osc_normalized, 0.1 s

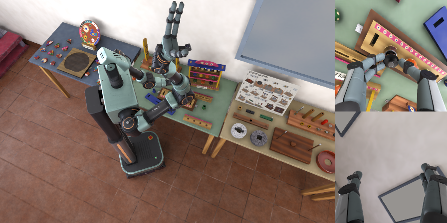R 321 -261 2088, 22 -31 93, 15 95 28, 126, tips 0 -75 146, 12 74 147, -12 74 147. L 540 184 852, 0 0 -100, -99 17 0, 29, tips 0 24 145, 12 -21 146, -12 -21 147. Base. Camera 154 -727 2553, 10 43 -90, 96 -29 -3

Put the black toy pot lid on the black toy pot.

[0.000, 0.000, 0.000, 0.000, 0.000, 0.000, -1.00, 0.000, 0.000, 0.000, 0.000, 0.000, 0.000, 0.000, 0.000, 0.000, 0.003, -0.006, -0.008, 0.000, 0.000, 0.000, 0.78, 0.000, 0.000, 0.000, 0.000, 0.000, 0.000, 0.000, 0.000, 0.000, 0.000, 0.000, 0.000]
